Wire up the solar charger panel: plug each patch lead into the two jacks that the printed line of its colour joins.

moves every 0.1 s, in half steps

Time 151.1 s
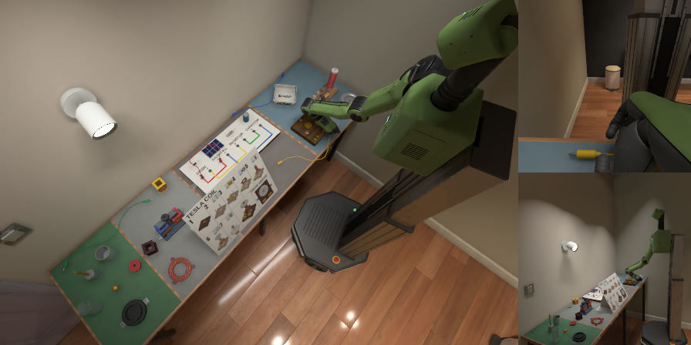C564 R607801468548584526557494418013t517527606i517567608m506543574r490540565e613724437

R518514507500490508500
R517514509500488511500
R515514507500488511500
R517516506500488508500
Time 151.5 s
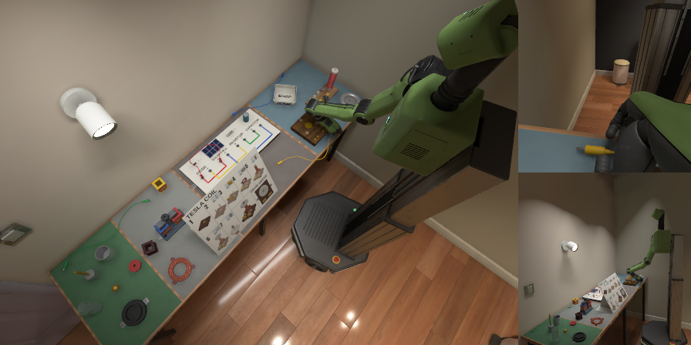C564 R610804469539587530563498423013t517527606i517567608m506543574r490540565e619727436

R517518506499490507500
R513518504
R506514503
R503510503501500501500
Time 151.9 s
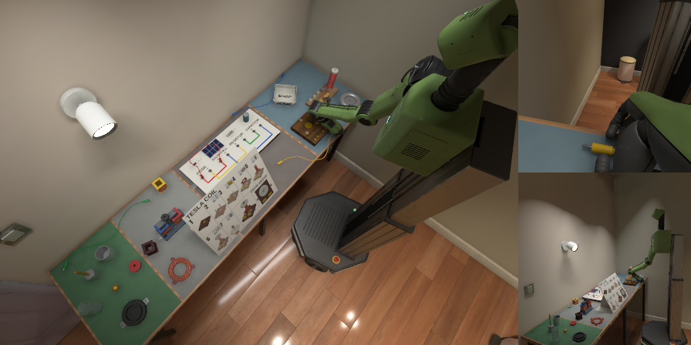C564 R613808470535588531567499425013t517527606i517567608m506543574r490540565e622727435

R501506501
R501504501500500500500
hold
hold
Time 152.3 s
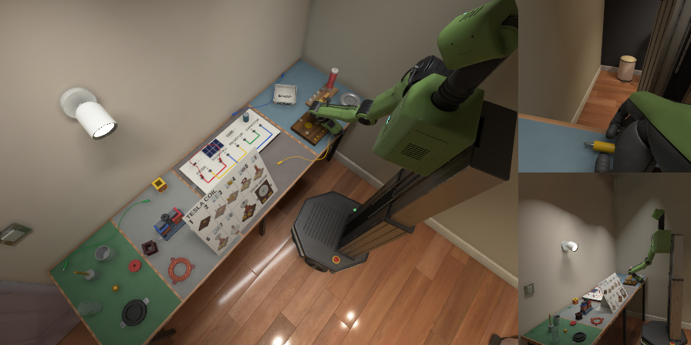C564 R613809471535588531567500425013t517527606i517567608m506543574r490540565e621727436

Rt500500501
Rt500504500i500496500
Ri500495500
R501500499t500504500
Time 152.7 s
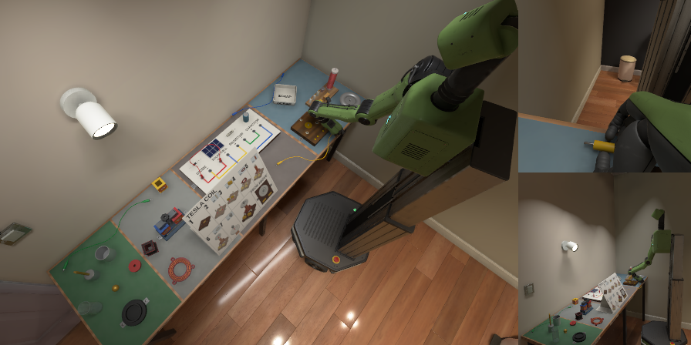C564 R613809471535588531567500425009t517530606i518565608m506543574r490540565e621727436

Ri501495500
Ri501495500
Rt500502500i501495500
Rt500503500i500495500
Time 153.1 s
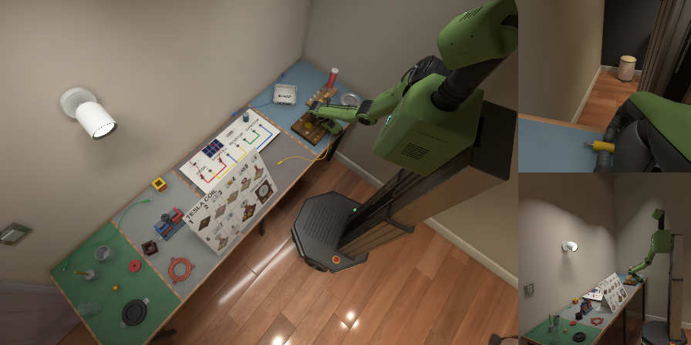C564 R613809471535588531567500425003t518533606i519558608m506543574r490540565e621727436

Rt500503500i500495500
Rt500501500i500499500
Rt501506497i502493496m500500499r500500499
Rt502513492i503487491m500500497r500500497
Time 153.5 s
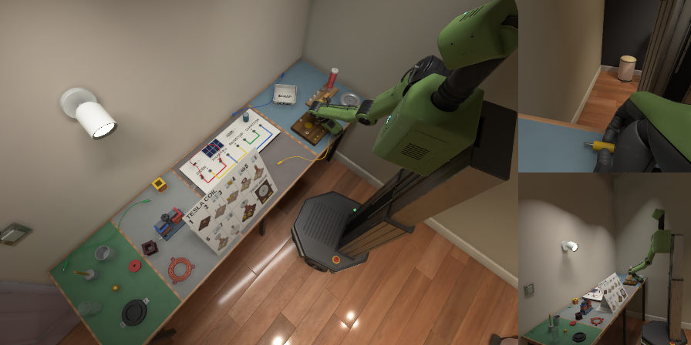C564 R613809471535588531567500425000t518535606i519556608m506543573r490540565e621727436

Rt502516490i503485489
Rt501511494i502489493m500500497r500500497
Rt500506497i501493496m500500497r500500497
Rm500500497
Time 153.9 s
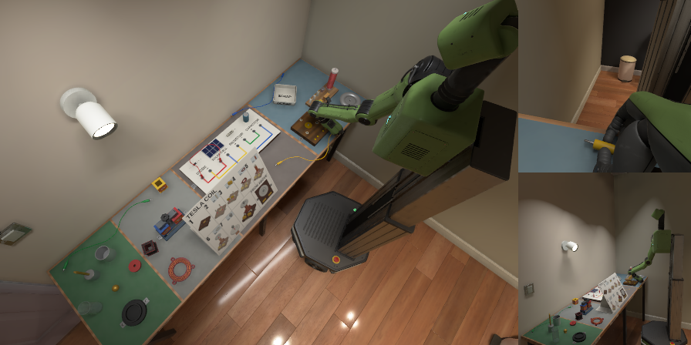C564 R613809471535588531567500425000t518535606i519556607m506544569r490540561e621727436

Rm500500497r500501497
Rm500500497
Rt501509496i502491496m500500497r500501497
R500494500
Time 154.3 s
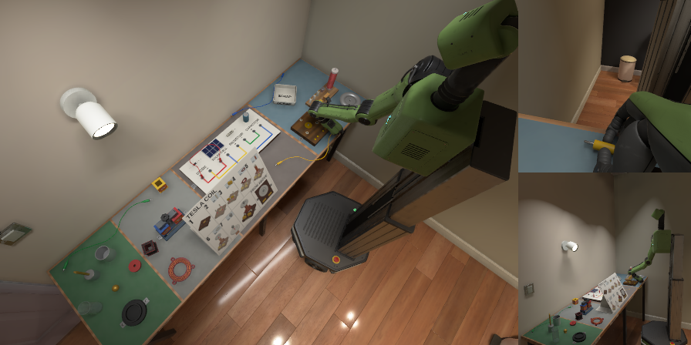C564 R613809471535588531567500425000t518535606i519556608m506544565r490541557e621727436

R499486501m500501497r500501498
R499478501501500499500
R496470507503498500500
R487458521508498503500
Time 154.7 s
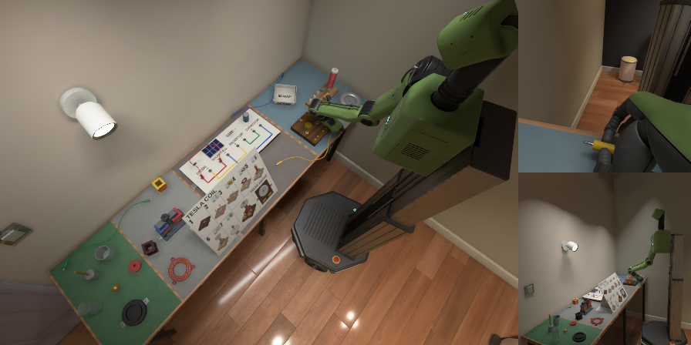C564 R612804472535588533567501426000t518535606i520555608m506545563r490542556e624728435

R474450539514498509500
R461446555520500514500
R454446565524500519500
R446448565527502521500
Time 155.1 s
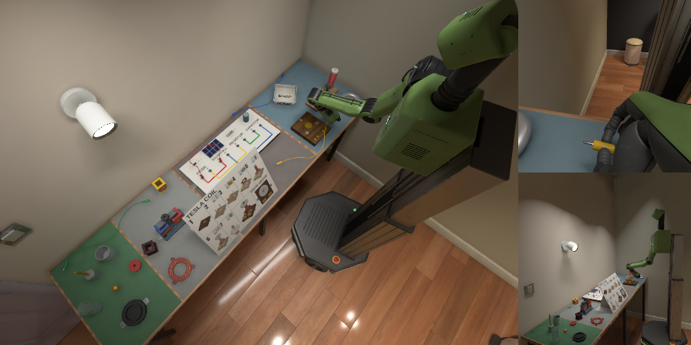C564 R603792484525585546566519428000t518535606i520555608m506545563r490542556e626727438

R439450557525502523500
R430458540524504527500
R426470522522504528500
R421486502520506531500
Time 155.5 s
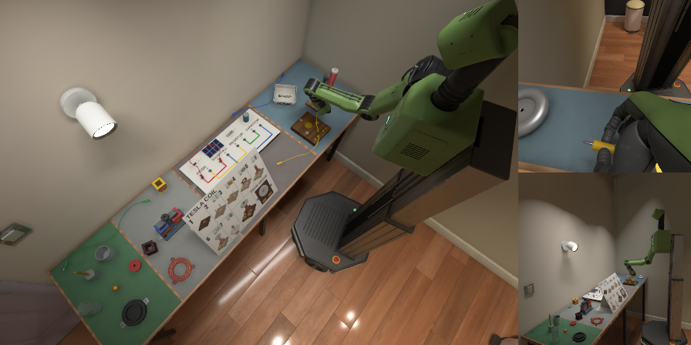C564 R588785492511580559558543431000t518535606i520555608m506545563r490542556e624725441

R419498489515510533500
R422500489514512531500
R425496495514512531500
R431490507517514531500
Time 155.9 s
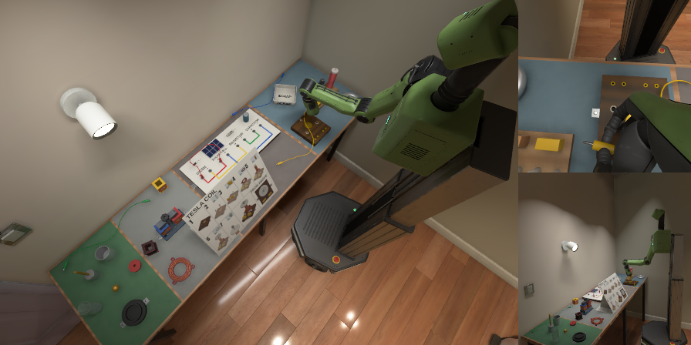C564 R572784491499574567540562432000t518535606i520555608m506545563r490542556e619726438

R436486512517514531500
R439484515515516530500
R439486509514516531500
R438494499511516531500
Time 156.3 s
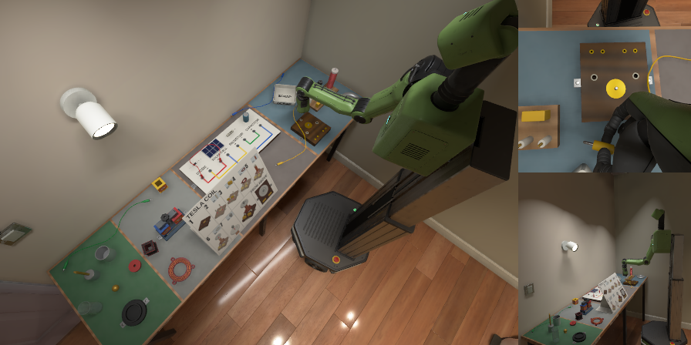C564 R559781494492566575517575436000t518535606i520555608m506545563r490542556e616725437

R436502490508514534500
R437504481505514534500
R435504477503516534500t501511494i500490494r500501500
R434498475501516533500t501510495i500491495
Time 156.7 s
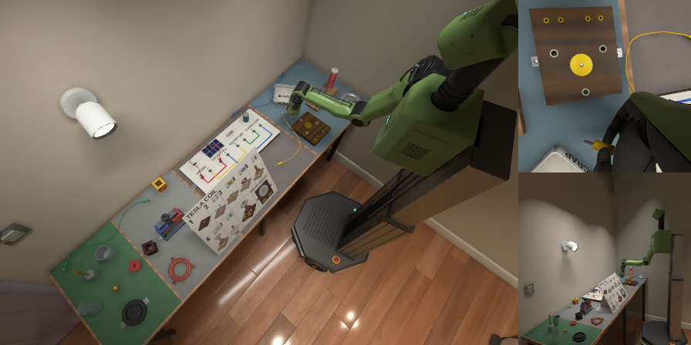C564 R545781491486560579491578438000t518535606i519555608m506545563r490543556e613726433

R434488478501514533500
R439480484501512530500
R451478490501510524500
R469484494500504514500
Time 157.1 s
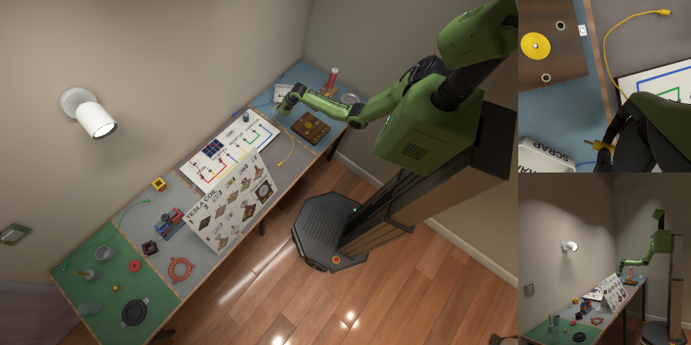C564 R534777488481556580472575441000t518535606i519555608m506545563r490543556e609726430

hold
hold
R501500499500500500500
hold
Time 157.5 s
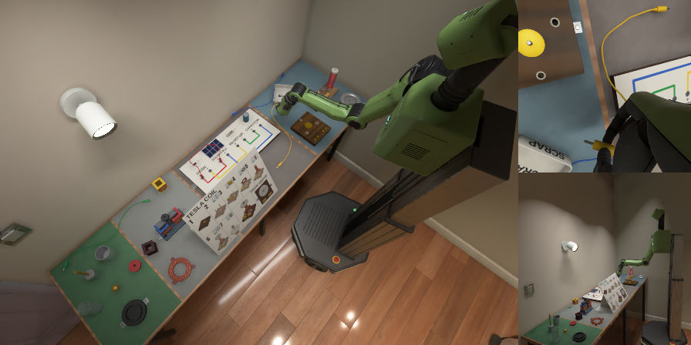C564 R533777488481556580471575441000t518535606i519555608m506545563r490543556e609726430

B500500501
B503500509
B507500525
R497502500 B513500543
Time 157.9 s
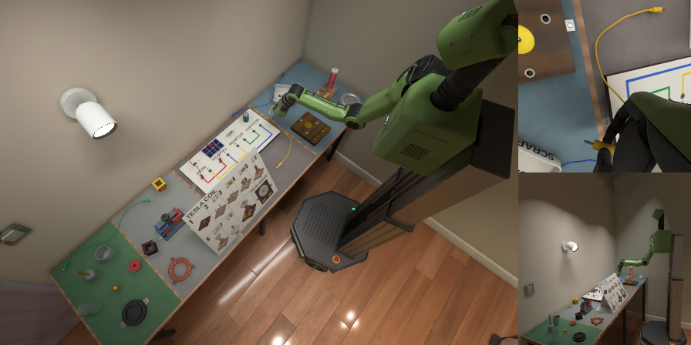C564 R527776484477556579474575439000t518535606i519555608m506545563r490543556e606726429

R494502500 B517501558
R494502500 B520501566
R496500498 B520501570
B519501566
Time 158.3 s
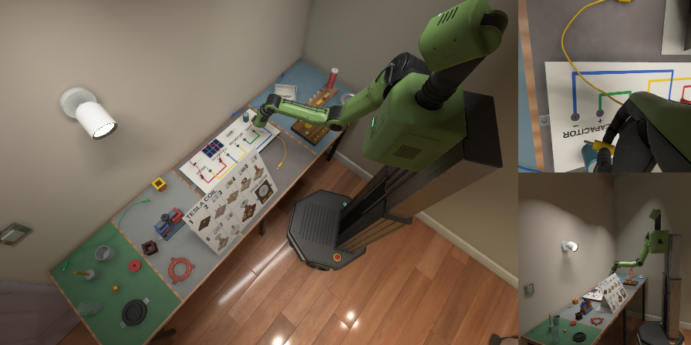C564 R497777465463556574486575435000t518535606i519555608m506545563r490543556e587726427

R502498499 B517501559
B514501546
B509500530
R503500501
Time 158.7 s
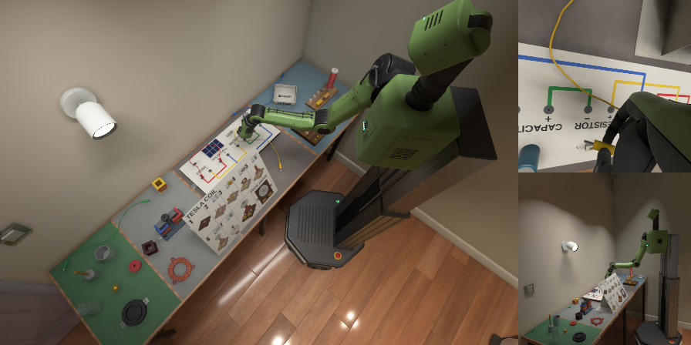C564 R480777450454556569494575434000t518535606i519555608m506545563r490543556e572726422

R505498502
hold
hold
hold
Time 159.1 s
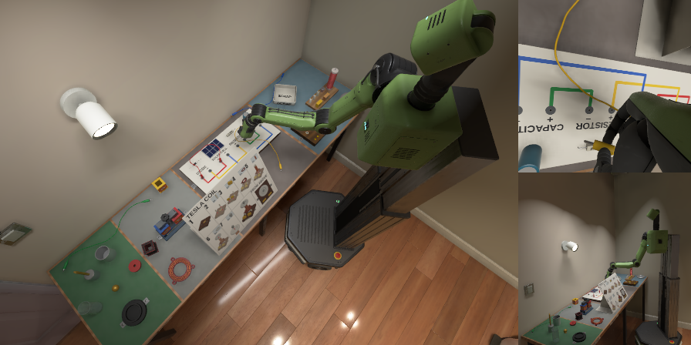C564 R482777451454556569493575434000t518535606i519555608m506545563r490543556e573726422

hold
hold
hold
R494506496497506508500
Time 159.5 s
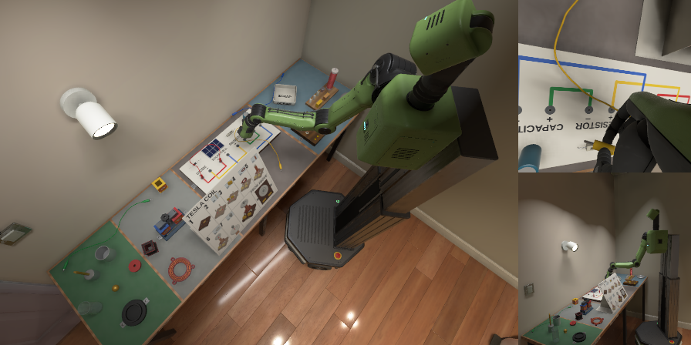C564 R482777451454556569493575434000t518535606i519555608m506545563r490543556e573726422

R486512493494512516500
R482518489491516524500
R481520487488518527500
R483520486486520528500
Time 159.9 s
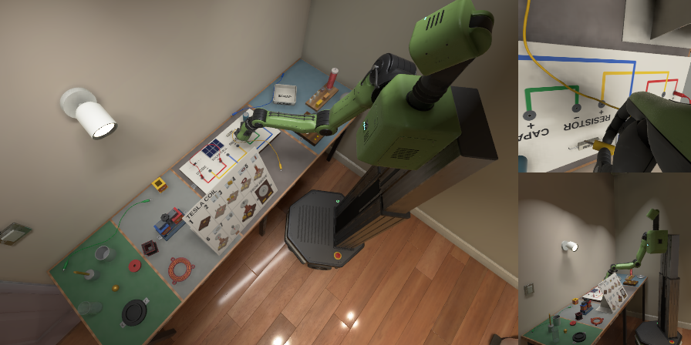C564 R478780449453553571472567431000t518535606i519555608m506545563r490543556e574727421

R483518486485520529500
R482516484485518529500
R482516484485518529500
R484514483483516530500
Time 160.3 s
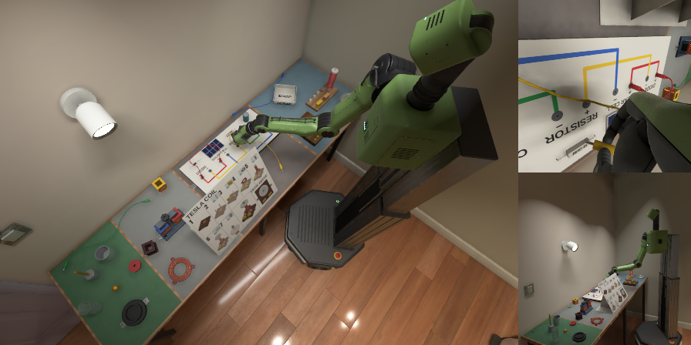C564 R474784446452552571450551430000t518535606i519555608m506545563r490543556e576728419

R488514483483516530500
R493514484482516528500
R494516483479516527500
R494518483479514527500
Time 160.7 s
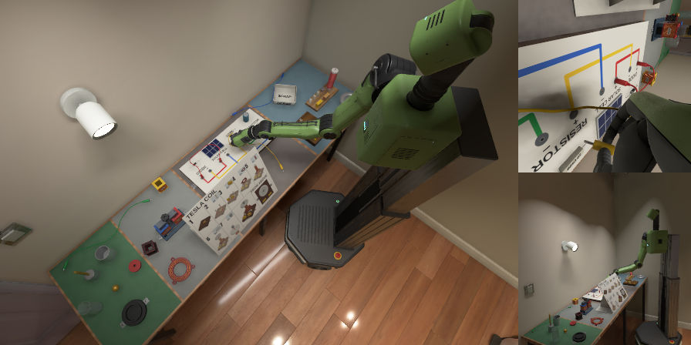C564 R472787443450552570434530431000t518535606i519555608m506545563r490543556e578729418

R500520485479514527500
R505520487478514525500
R508520488480512524500
R507516490483508521500
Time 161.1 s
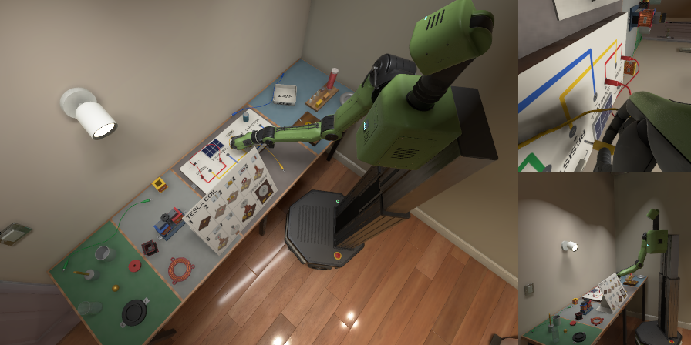C564 R473791441447552567425507435000t518535606i519555608m506545563r490543556e580729417

R506514493487506515500
R503506497493504508500
hold
R500500500
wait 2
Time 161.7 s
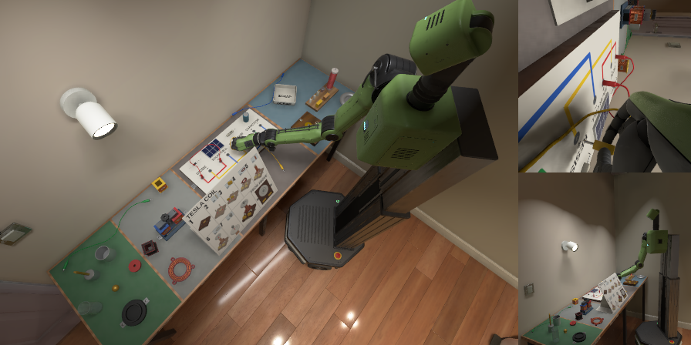C564 R473792440446553565423500436000t518535606i519555608m506545563r490543556e580729416

R497504499
R496508500
R494512501
R494510501
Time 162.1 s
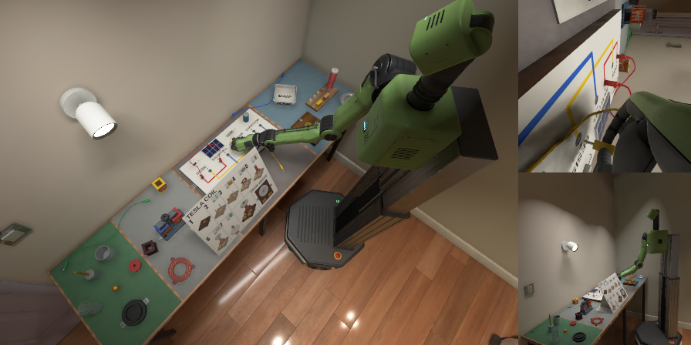C564 R473794440446553565423500436000t518535606i519555608m506545563r490543556e578729417

hold
R500502500
hold
R500500500
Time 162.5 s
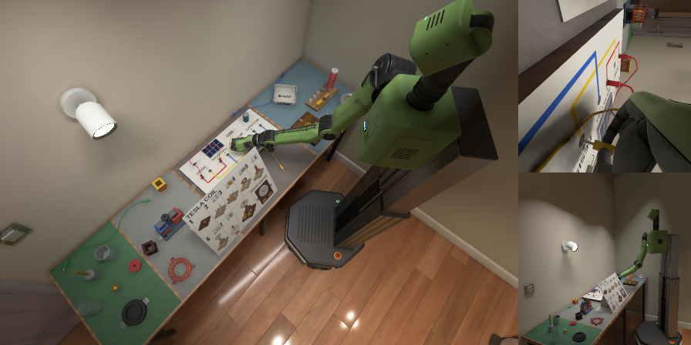C564 R472795440446553565423500436000t518535606i519555608m506545563r490543556e577728417

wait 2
R500502500
R500504500
R500504500
R500506500
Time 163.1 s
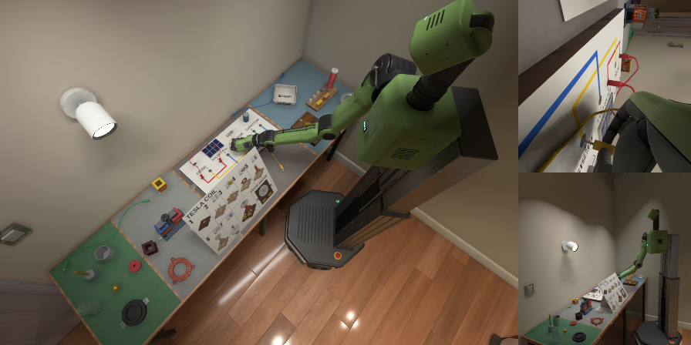C564 R472795440446553565423500436000t518535606i519555608m506545563r490543556e577728417

hold
R501504497
R503504497t501512494i502488493
R505504498t501511495i502489494
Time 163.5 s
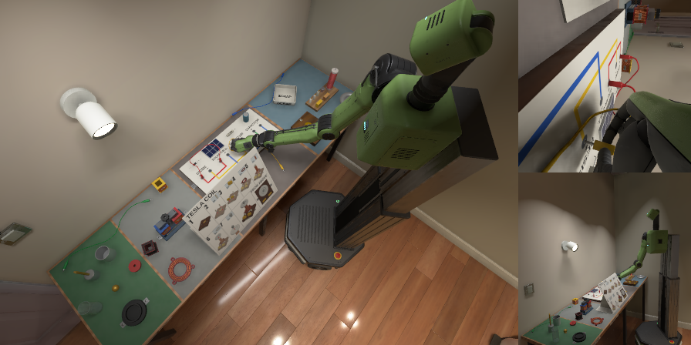C564 R472796440446553565423500436000t518535606i520555608m506545563r490543556e576728417

R505502498t501510495i501490494
Rt501511494i499489493
Rt502513493i500487492
R500500500500500500500
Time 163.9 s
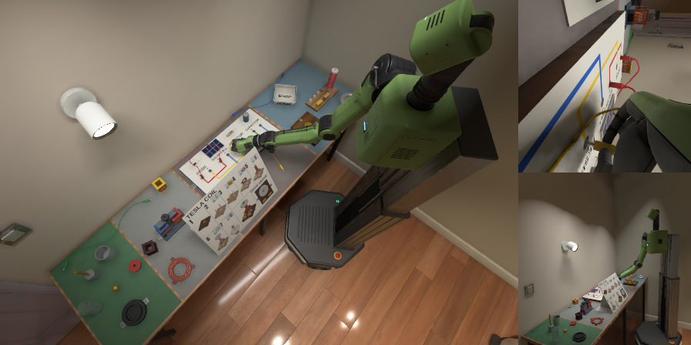C564 R473796439446553565423500436000t517535606i519555608m506545563r490543556e577728416

Rt501510495i502490494
hold
hold
R502502499
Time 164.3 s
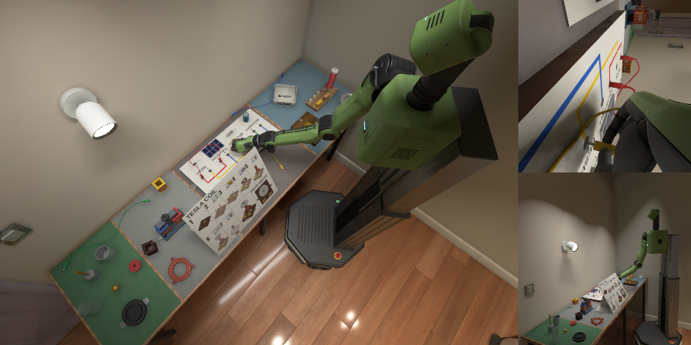C564 R473796439446553565423500436000t517535606i519555608m506545563r490543556e577728416

R502506499
R502508499
R503510501t502512494i502488493
Rt503514492i503486491
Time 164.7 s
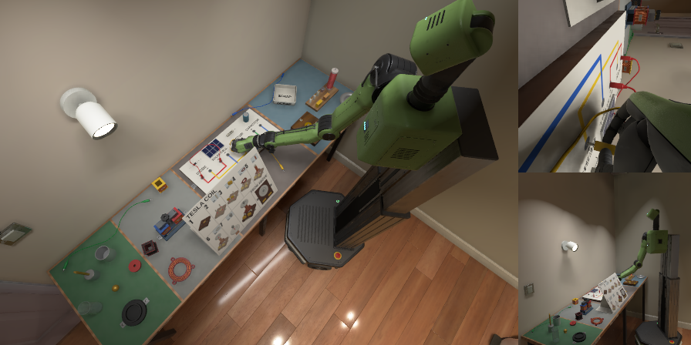C564 R473797439445553565423500436000t516535606i520556608m506545563r490543556e576728416

Rt503516491i502484489
R504508500t504518490i502482488
Rt504520488i503481486
Rt504520487i504480485
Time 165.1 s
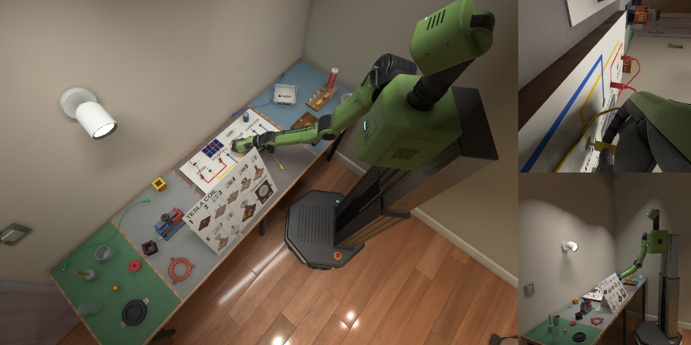C564 R473797439446553565423500436000t516536606i519556608m506545563r490543556e576728416

hold
R504508500
R504512500
R505514502
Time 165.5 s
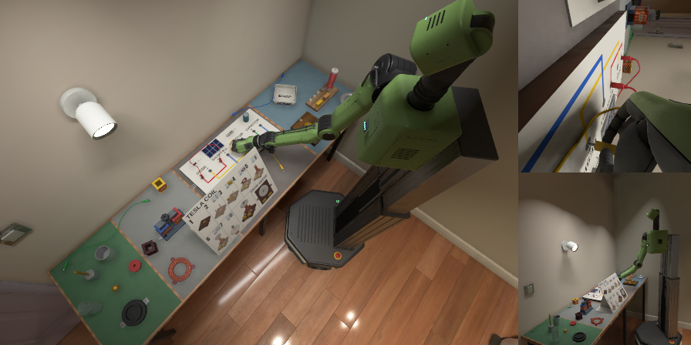C564 R473797439445552565423500436000t516536606i519556608m506545563r490543556e576728416

R507518501
R509520500
R507518501
hold
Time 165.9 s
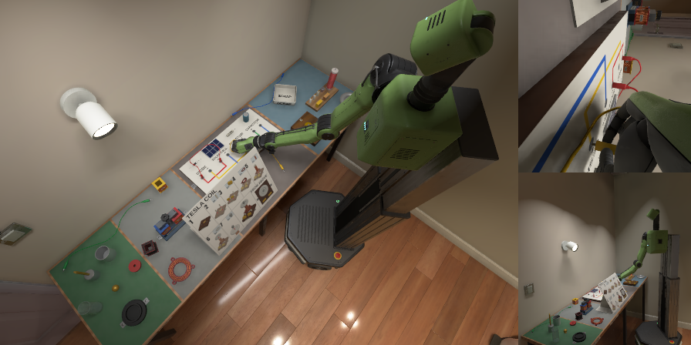C564 R473798439445552565423499436000t515536606i519556608m506545563r490543556e575728417

hold
hold
hold
hold
R507518501
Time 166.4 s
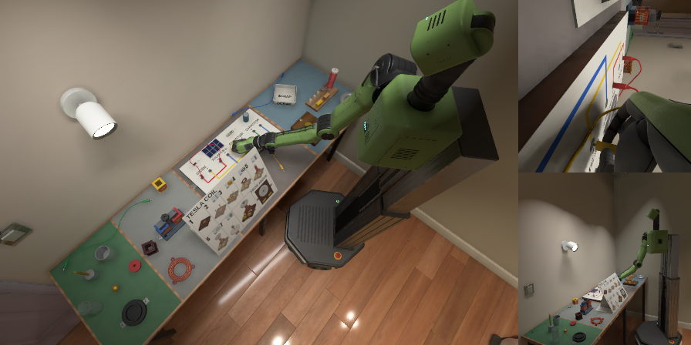C564 R473798439445552565423499436000t515536606i519556608m506545563r490543556e575728417

R510520502
R510522502
R510524502
hold
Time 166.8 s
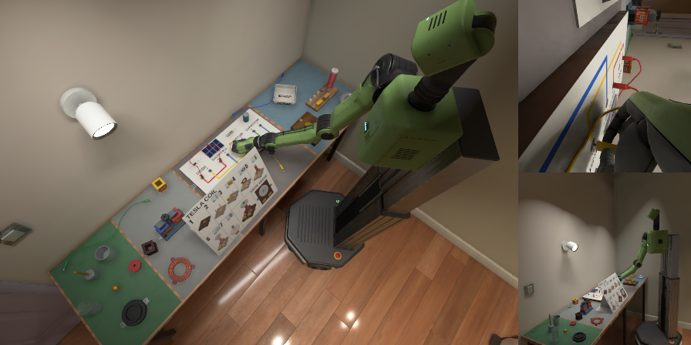C564 R473798439445552565423498436000t515536605i519556608m506545563r490543556e574727417

hold
R507512501
R505502502
R503500501
hold
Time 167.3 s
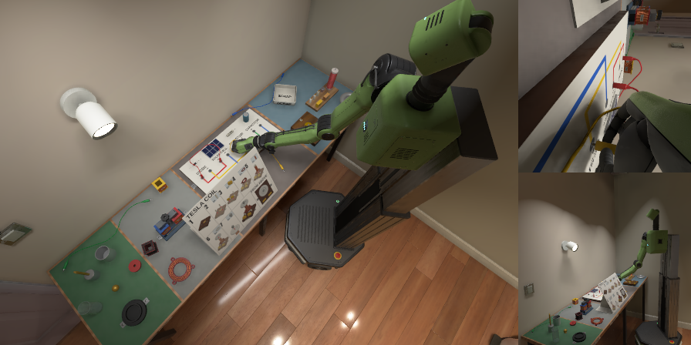C564 R473798439446553565423500436000t516536606i519556608m506545563r490543556e576728416

hold
hold
R503502501t502511495i502489494
R500500500t500501500i500499500
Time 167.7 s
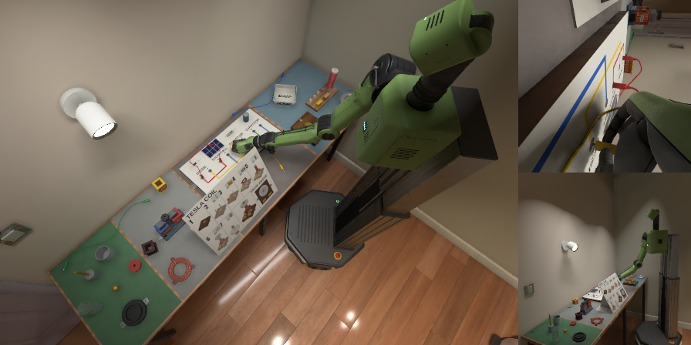C564 R473798439446553565423500436000t516536606i519556609m506545563r490543556e576728416

Rt500498500i500501500
Rt500497500i500503500
R498494501t500496501i500503500
R496484502t500494501i499507499m500499503r500499502
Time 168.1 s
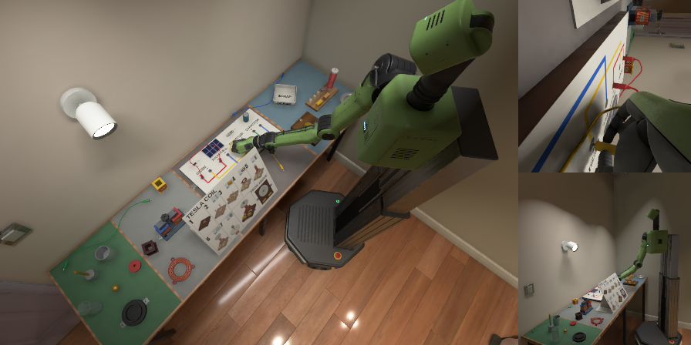C564 R473798439446553565423500436004t516532606i518559609m506545563r490543556e576728416

R498478501t501497500m500500506r500498506
R498478501t501500499i499503499m500500506r500497507
R498484501m500500506r500498508
Rt501501500m500499505r500500507
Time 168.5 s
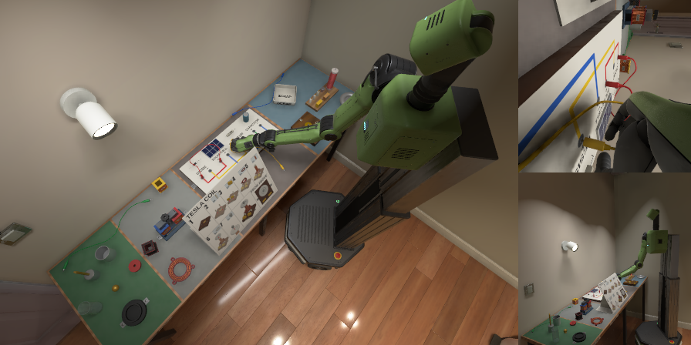C564 R473794440446553565423500436009t517530606i518564608m506544570r490540563e579729416

Rm500500502r500501506
Ri500499500m500500502r500501504
Rm500500502
hold
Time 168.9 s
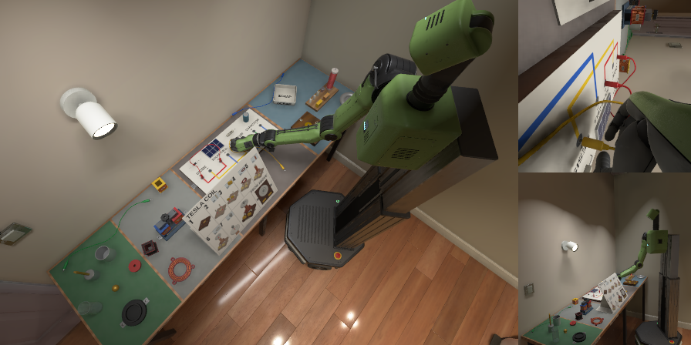C564 R473794440446553565423500436008t517530607i518564608m506543573r490540569e579729416

Rr500500499
hold
Rt500501500i500498500r500500498
Rt500505500i501495500r500500498
Rr500500498
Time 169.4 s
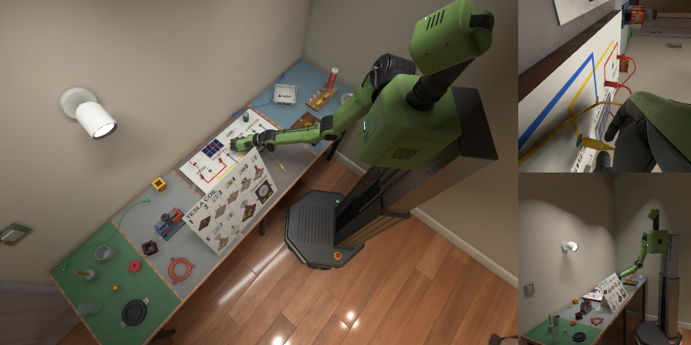C564 R473794440446553565423500436005t517532607i518561608m506543574r490540567e579729416

Ri500495500
Ri500495500
Rt500501500i500495500
Rt500502500i501495500
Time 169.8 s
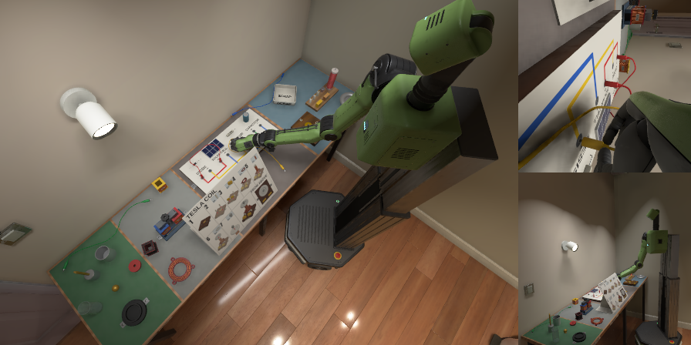C564 R473794440446553565423500436000t517535607i519556608m506543574r490540566e579729416

Rt500500499i500498499
Rt501508495i502491494m500500498r500500498
Rt502515491i503485490m500500497r500500497
Rt503519488i504482487m500500497r500500497
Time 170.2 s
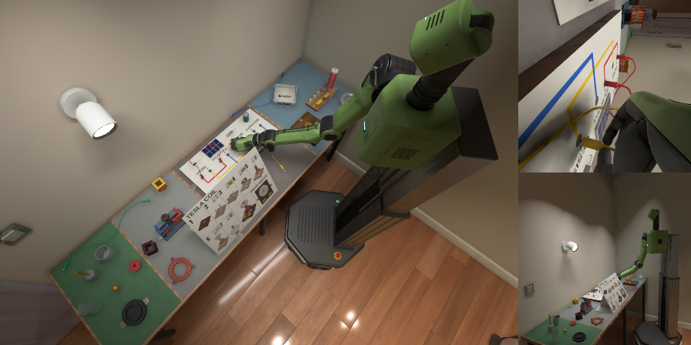C564 R473794440446553565423500436000t517536606i519555608m506543572r490540564e579729416

Rm500500497r500500497
Rm500500497r500500497
Rt502516490i503484489m500500497r500500497
Rt502512493i503488492m500500497r500500497
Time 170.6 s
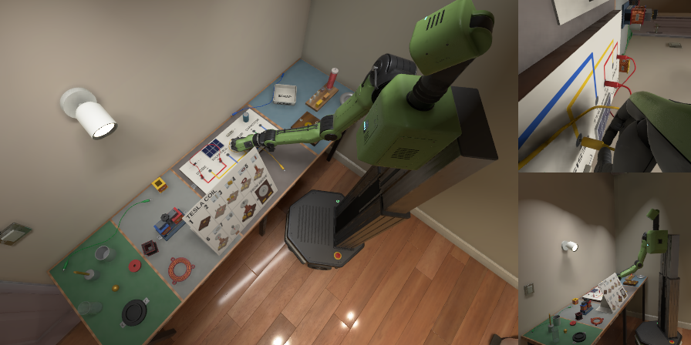C564 R473794440446553565423500436000t518536606i519554609m507543568r490540561e579729416

Rt501510495i502489494m500500497r500501497
R500504500m500500497r500501497
R502508499m500500497
R503512501t501512494i502488492m500501498r500501498
